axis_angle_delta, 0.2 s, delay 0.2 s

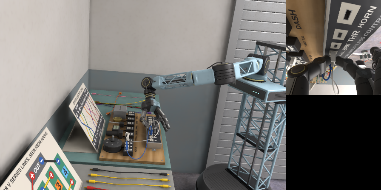R 840 49 905, 17 63 -76, -96 27 2, 5, tips 0 -17 175, 30 96 176, 0 12 177, -30 94 177. Base. Camera 1529 1372 1612, -40 -86 -32, -92 39 8

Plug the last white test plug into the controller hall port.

position: 0.0 0.0 -0.2; rotation: -0.46 0.84 -0.29 0.5; gripper: 0.7; thumb: 0.0 -0.1 0.0; index: 0.0 0.0 0.0; middle: 0.0 0.1 0.0; ring: 0.0 0.0 0.0
base: 0.0 0.0 0.0
